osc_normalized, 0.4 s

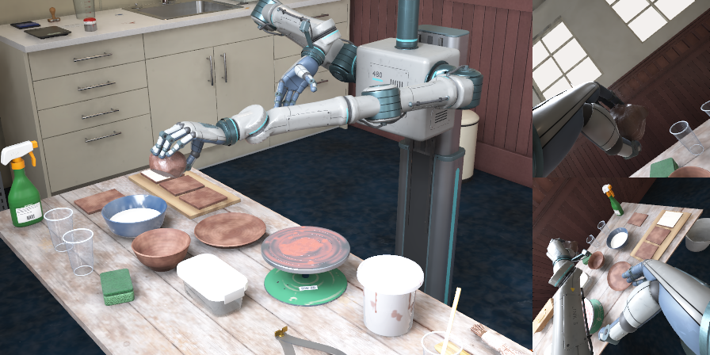R 479 -24 320, 57 69 -44, 45 -71 -54, 93, tips 15 -10 122, 21 103 119, 4 105 123, -13 105 119, -28 101 98. L 875 -28 267, 73 -18 -65, -64 15 -76, 68, tips 17 -2 123, 22 -85 123, 4 -86 123, -13 -79 120, -27 -77 107. Camera 1661 1198 840, -61 -69 -40, -74 67 -3

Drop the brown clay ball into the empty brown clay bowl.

[-0.003, 0.003, -0.275, 0.000, 0.000, 0.000, -1.00, 0.000, 0.000, 0.000, 0.000, 0.000, 0.000, 0.000, 0.000, 0.000, 0.000, 0.000, 0.000, 0.000, 0.000, 0.000, 0.002, 0.001, -0.269, 0.000, 0.000, 0.000, -0.14, 0.000, 0.000, 0.000, -0.003, 0.003, -0.006, 0.000, 0.000, 0.000, 0.000, 0.000, 0.000, 0.000, 0.000, 0.000]
